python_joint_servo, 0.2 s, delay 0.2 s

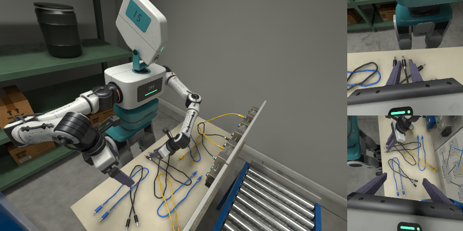R joints 79 87 -50 101 116 -104 -50, 374 -401 249, 12 38 -92, 95 -30 0, 128. L joints 80 -11 -97 60 119 -91 -107, 302 -122 20, -59 -4 -81, -6 100 0, 28. Torso joints 370. Base. Camera 672 -615 764, -40 70 -59, 81 58 14
right.servo_j([1.384, 1.516, -0.878, 1.763, 2.022, -1.820, -0.870])
right.gripper.move(0.128)
left.servo_j([1.399, -0.190, -1.699, 1.054, 2.081, -1.581, -1.866])
left.gripper.move(0.028)
torso.move(0.370)
base.move(0.000, 0.000, 0.000)

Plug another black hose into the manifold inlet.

left.servo_j([1.395, -0.193, -1.700, 1.049, 2.077, -1.580, -1.869])
left.gripper.move(0.000)
